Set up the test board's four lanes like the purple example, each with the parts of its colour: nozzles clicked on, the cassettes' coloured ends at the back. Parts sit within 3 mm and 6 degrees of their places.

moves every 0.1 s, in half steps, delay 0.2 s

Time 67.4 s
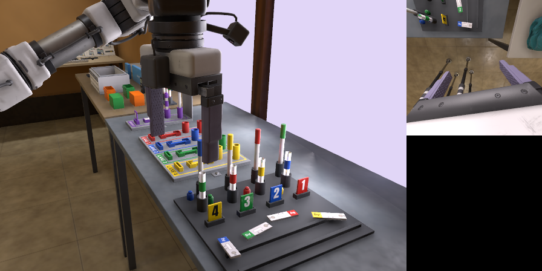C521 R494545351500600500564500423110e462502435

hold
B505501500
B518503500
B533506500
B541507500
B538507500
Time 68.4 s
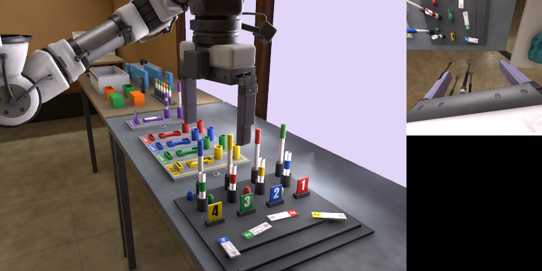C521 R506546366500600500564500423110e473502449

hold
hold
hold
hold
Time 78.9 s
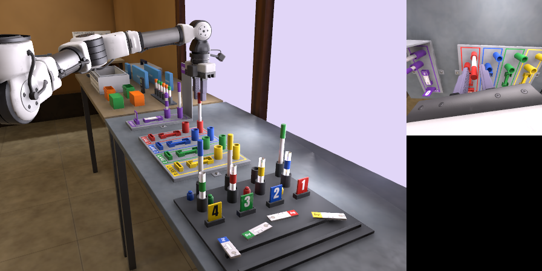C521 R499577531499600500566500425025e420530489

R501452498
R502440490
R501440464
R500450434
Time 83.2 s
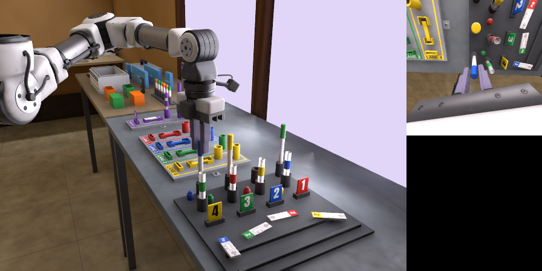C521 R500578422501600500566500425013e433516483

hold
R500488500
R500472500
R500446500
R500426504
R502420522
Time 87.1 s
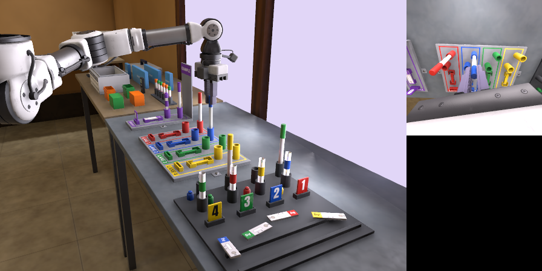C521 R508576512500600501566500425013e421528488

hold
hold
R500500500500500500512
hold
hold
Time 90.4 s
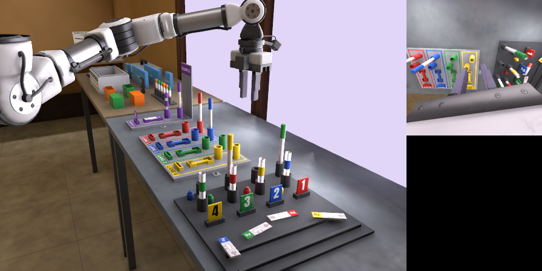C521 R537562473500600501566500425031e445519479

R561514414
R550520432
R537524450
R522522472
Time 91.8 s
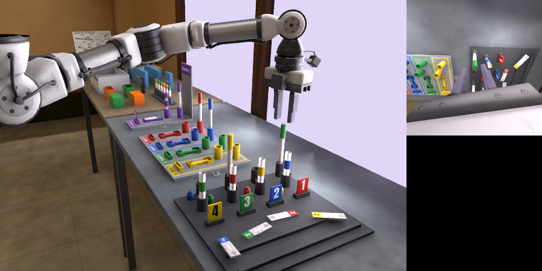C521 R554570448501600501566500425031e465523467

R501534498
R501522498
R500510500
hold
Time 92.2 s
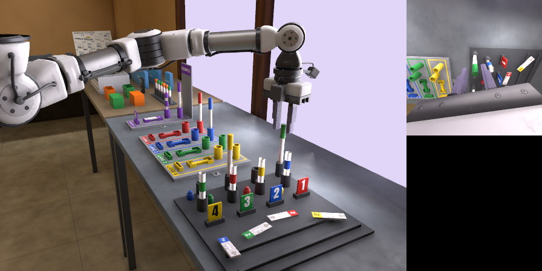C521 R554577448500600500566500425031e465526468

hold
R500500500500500500479
hold
R500502500
hold
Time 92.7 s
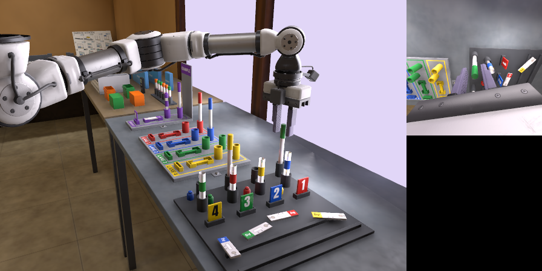C521 R554578448501600501566500425031e465527468

hold
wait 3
R500486500
R500470500
R500446500
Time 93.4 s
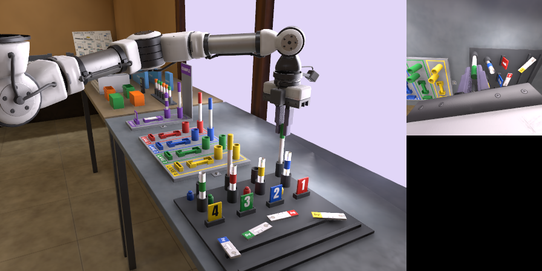C521 R554578448501600500566500425013e465527468

R499432502
R488430515
R475442531
R455458555
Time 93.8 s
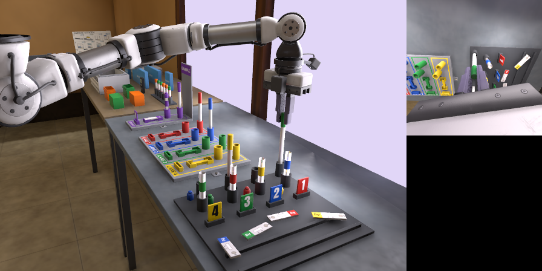C521 R554569448501600500566500425013e465522467

R439472575
R430482586
R429490588
R427496587
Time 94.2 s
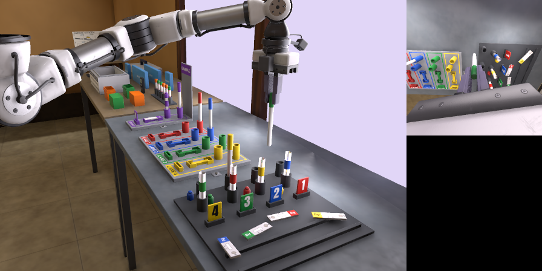C521 R545559459501600501566500425013e457517472

R428500586
R430502584502500501500
R434508581
R443516568
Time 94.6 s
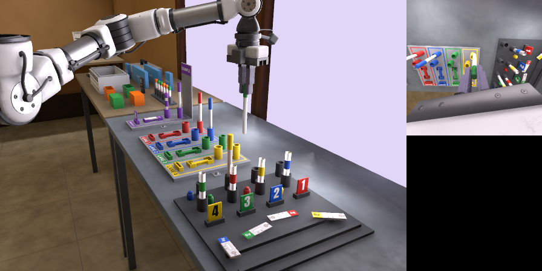C521 R530558477501600500566500425013e441517481

R458524552
R478524530
R491520512
R497512501
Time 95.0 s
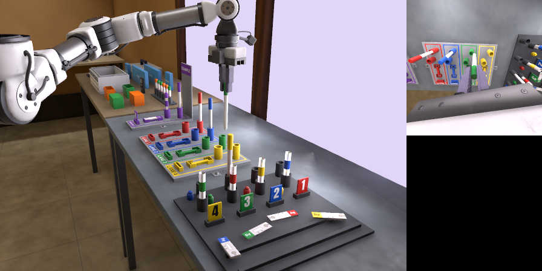C521 R519561492501600501566500425013e429519485

R500506500
R500502500
hold
hold
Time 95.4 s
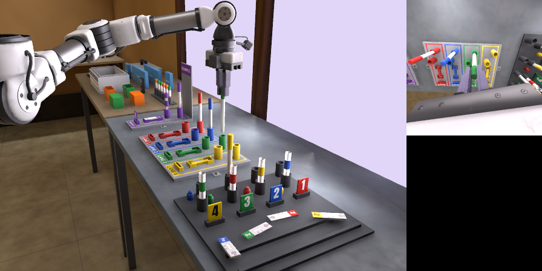C521 R517564493501600501566501425013e428521486

R501504498
R501510498
R501520498
R500528500
R500538500
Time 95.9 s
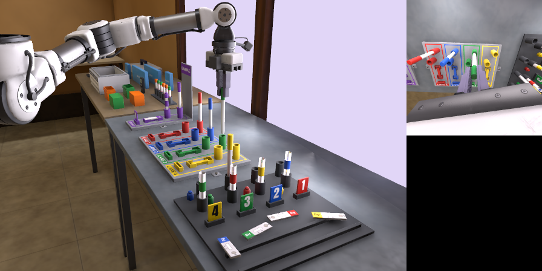C521 R517565493500600501566501425013e428521486

R500542500
R498540499
R500534500
R499524502
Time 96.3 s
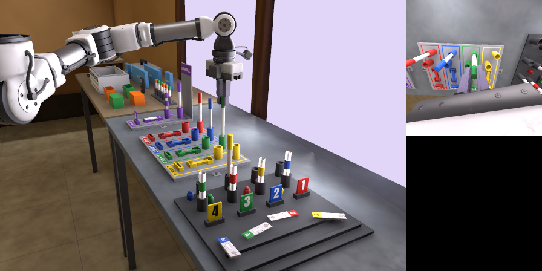C521 R518572493500600501566501425013e427525487

R500516500
hold
hold
R500502500500500500512
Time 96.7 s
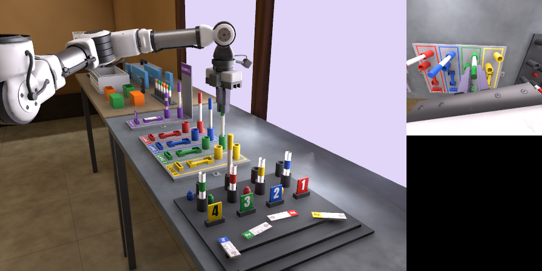C521 R517577493500600501566501425013e427527487

R500500500
hold
hold
hold
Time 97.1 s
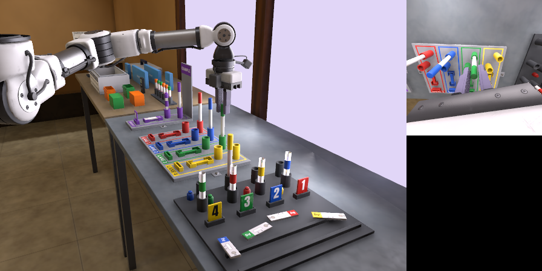C521 R517578493500600502566501425025e427527487

hold
hold
hold
R500486500
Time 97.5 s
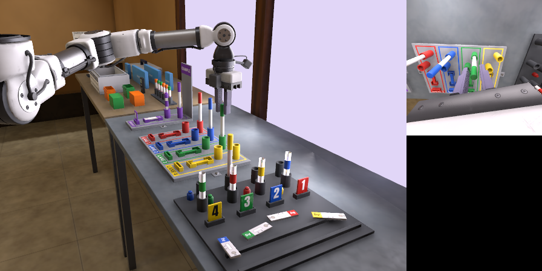C521 R517578493500600502566501425025e427527487

R500472500500500500505
R501452498
R499440491
R500442466
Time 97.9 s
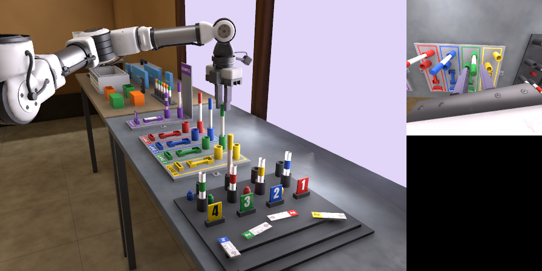C521 R517574493501600501566501425025e427526487

R500456434
R502472408
R503482394
R501492387497500501500
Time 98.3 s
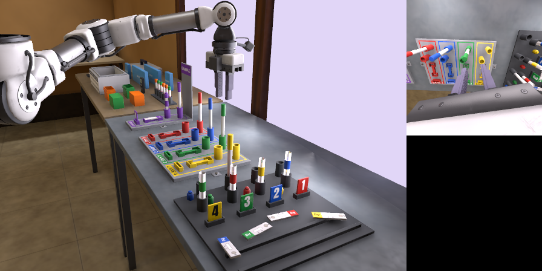C521 R517563483501600502566501425030e427520486

R501498387
R501502387
R503504387
R502508389
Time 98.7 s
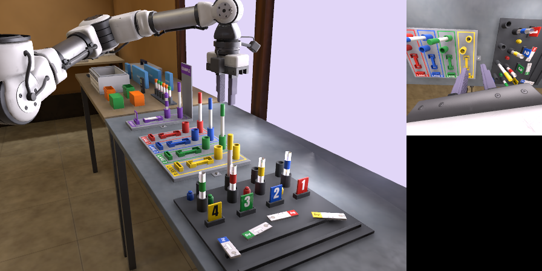C521 R518561460500600501566500425030e430518484

R502512396
R500520412
R500524434
R499524463
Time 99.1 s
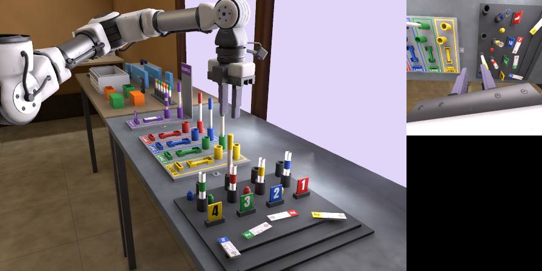C521 R518563437500600501566500425030e438516481

R501520486498500499500
R501514496
hold
hold
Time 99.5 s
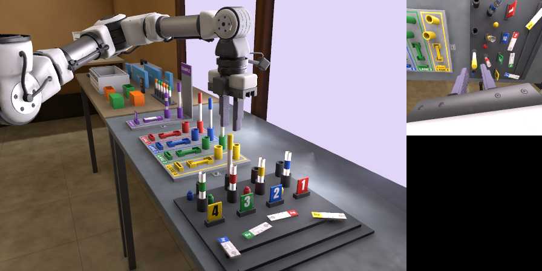C521 R518568430501600500566500425030e442517480

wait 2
R499506502
R499514502
R498526499
R500534500
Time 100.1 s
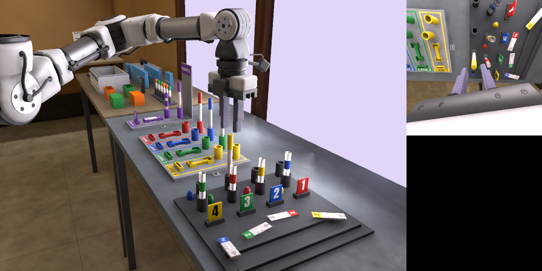C521 R518569430501600500566500425030e442518480

R500534500
R500530500
R500522500
R500514500
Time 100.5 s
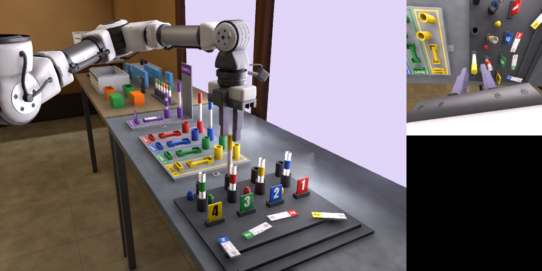C521 R518575431500600500566500425030e442521481

hold
hold
R500500500500500500480
hold
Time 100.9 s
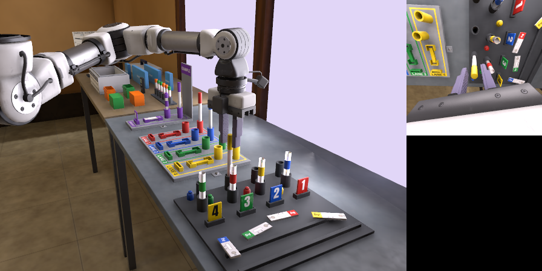C521 R518578431501600500566500425030e442522481

hold
hold
hold
hold
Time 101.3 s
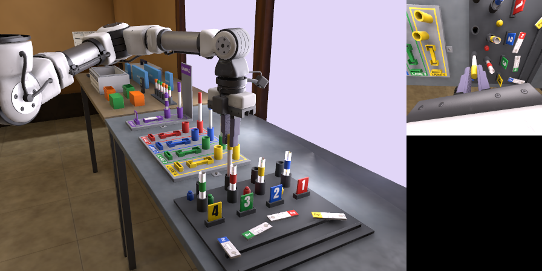C521 R518578431501600500566500425013e442522481

R500488500
R500472500
R500448500
R501432503
R503430519
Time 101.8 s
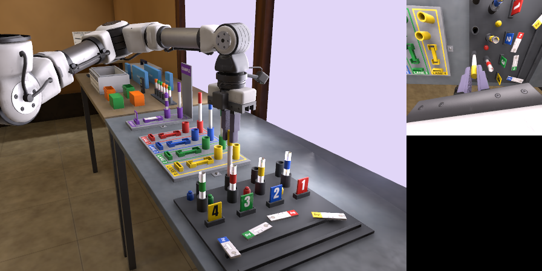C521 R518575431500600500566500425013e442521481

R507438537
R512454567
R518470591
R521484605
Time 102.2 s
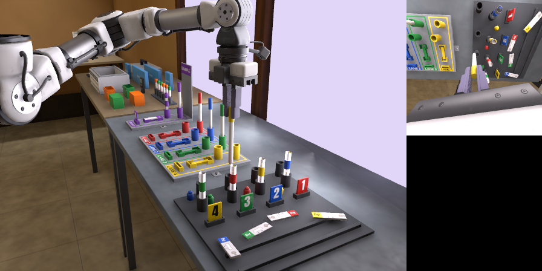C521 R519561436501600500566500425013e441515480

R522494608
R521502607
R518508602501500503500
R515518583
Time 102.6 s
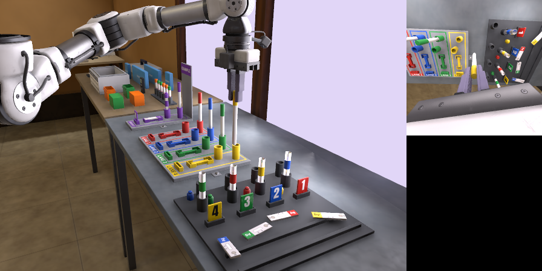C521 R524558457500600500566499425013e437516482

R513526561
R508526533501500498500
R504520512
R501512503
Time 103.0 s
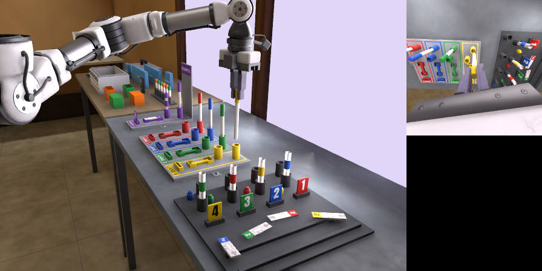C521 R526562473499600500566500425013e438518482

hold
hold
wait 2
R498504499
R498510499
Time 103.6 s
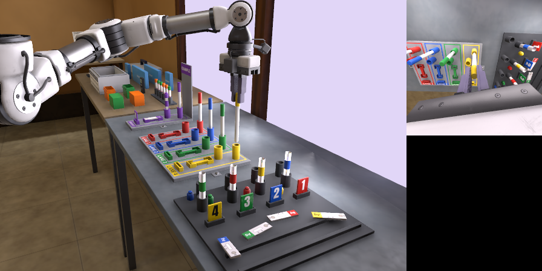C521 R527564474500600500566500425013e437520483

R500520500
R500528500
R500536500
R500542500
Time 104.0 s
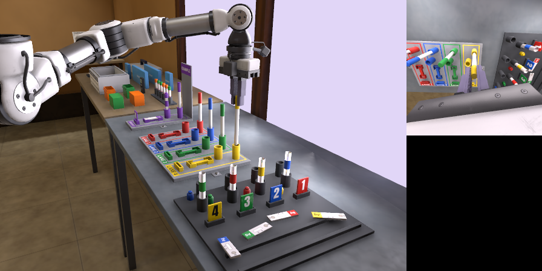C521 R527567474500600500566500425013e437521483

R500540500
R500532500
R500522500
R500514500
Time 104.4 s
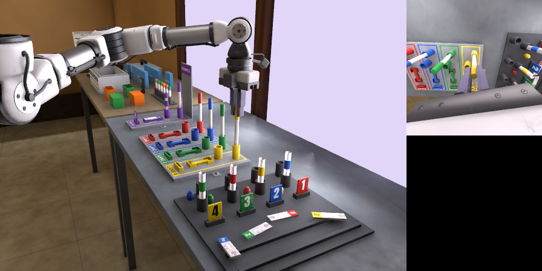C521 R527575474500600500566500425013e437525484

hold
hold
hold
R501500498500500500512
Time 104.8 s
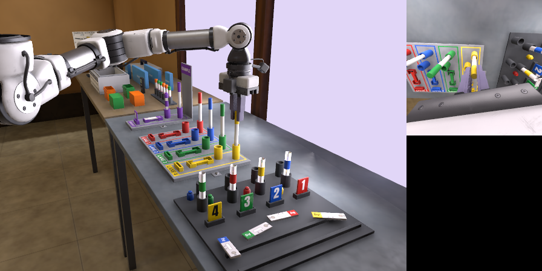C521 R527577474500600500566500425013e437527484

hold
hold
hold
hold
hold
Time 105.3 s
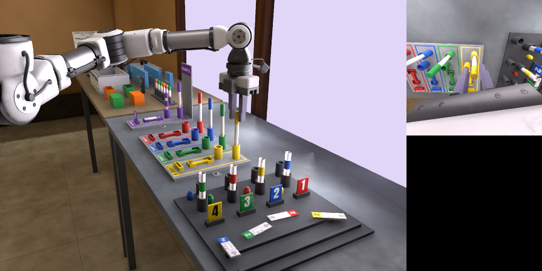C521 R527577474500600500566500425025e437527484

hold
hold
hold
hold
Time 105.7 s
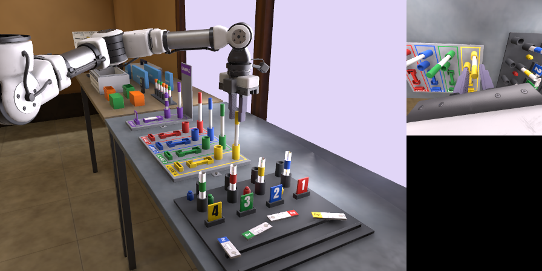C521 R527577474500600500566500425025e437527484

hold
hold
hold
hold
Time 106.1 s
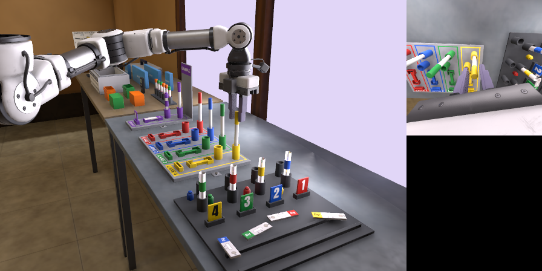C521 R527577474500600500566500425025e437527484

hold
R500488500
R500470500500498500495
R500442500500496500500
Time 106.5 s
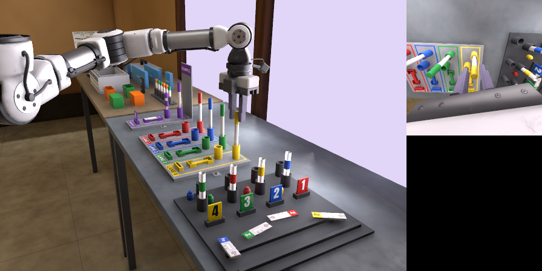C521 R527577474500600500566500425025e437527484

R501424496500490500500
R510420485500470500500
R519430473500448500500
R529458460500436500500
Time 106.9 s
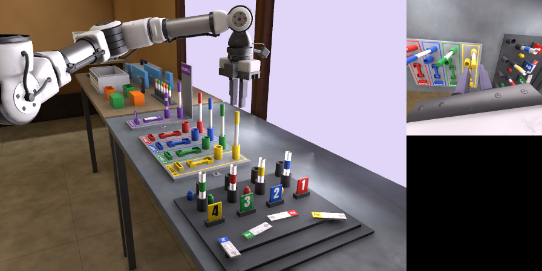C521 R527564473500600500570500429020e437521483

R531486454500430500500
R532510452499430502500
R531520454500430500500
R531528454500430500500
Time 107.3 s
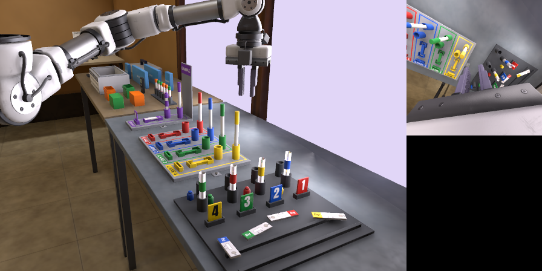C521 R533557465500600500595500468020e443515479

R531528454500430500500
R530528456500430500500
R530528456500430500500
R530530456500430500500
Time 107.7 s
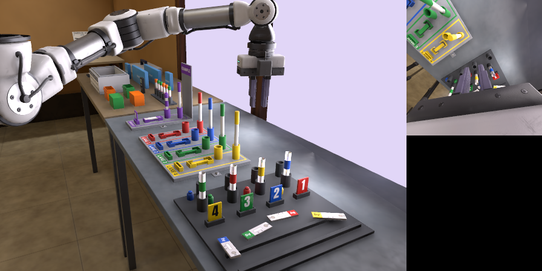C521 R539563455500600500598500518020e450514475

R531530454502430501500
R530528456502430501500
R530528456500430500500
R530528456500430500500
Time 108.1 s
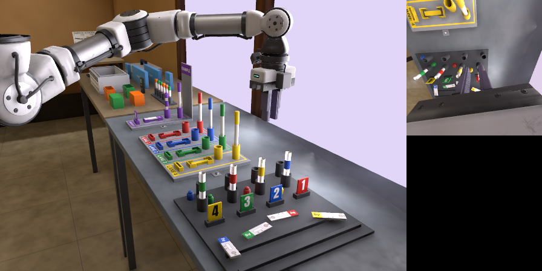C521 R545569446499600500578500563020e457515471

R529528453500430500500
R529528453500430500500
R530528456500430500500
R530528456500430500500
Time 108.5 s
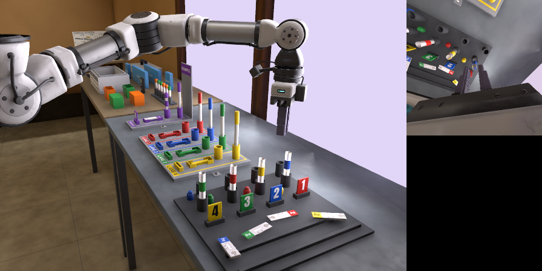C521 R552575436499600500537500593020e465516465

R530528456501432498500
R529534458503432499500
R526542461502436501500
R521552469500450500500
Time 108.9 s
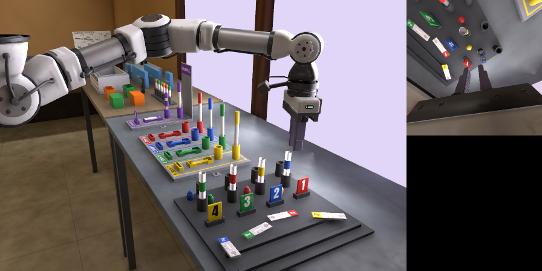C521 R558581427500600500489500599020e472517459

R512556481500466500500
R506544491500482500500
R501526496500492500500
R500512500
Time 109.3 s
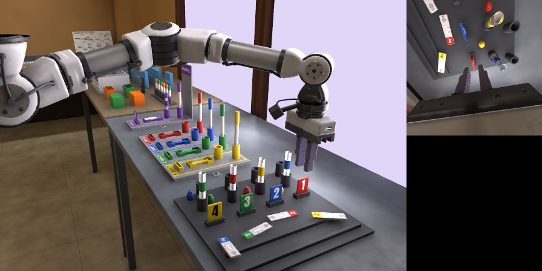C521 R561591422499600500457500590020e477522454

R500506500
hold
hold
hold
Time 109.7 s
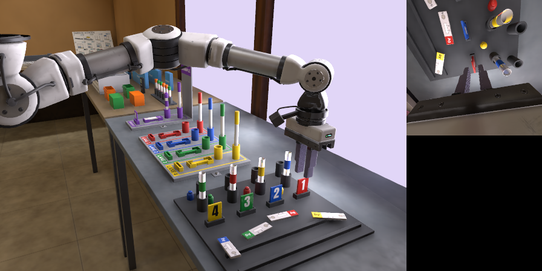C521 R562594421499600500456500590020e478523453

R501506498499502497500
R501514496
R501526498501500498500
R500534500
R500530500
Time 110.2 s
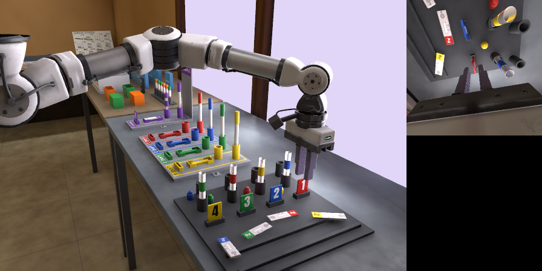C521 R562596421500600500456501590020e478524454

R500518500
R500508500
hold
hold
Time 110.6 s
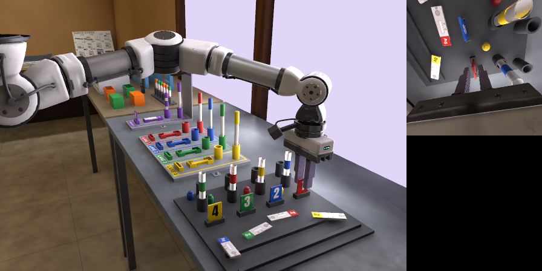C521 R562601421501600500456500590020e478527454

R500500500500500500480
hold
hold
hold
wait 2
